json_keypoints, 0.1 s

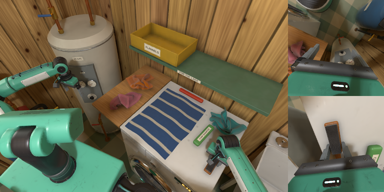R 440 -488 12, -1 0 -100, 31 95 0, 37. L 463 405 154, 0 0 -100, 0 100 0, 110. Base. Camera 11 -306 899, 59 29 -75, 41 -91 -3
{"right": {"points": [440.4, -487.9, 132.4, 430.6, -515.3, 12.5, 448.6, -460.8, 12.3]}, "left": {"points": [463.1, 404.7, 273.8, 462.8, 469.5, 153.7, 462.9, 339.5, 153.8]}, "base": [0.0, 0.0, 0.000]}

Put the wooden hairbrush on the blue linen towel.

{"right": {"points": [441.1, -486.4, 139.0, 431.4, -512.4, 19.1, 449.1, -460.7, 18.9]}, "left": {"points": [463.2, 404.7, 273.7, 462.9, 469.6, 153.6, 463.0, 339.6, 153.7]}, "base": [0.1, 0.1, 0.000]}
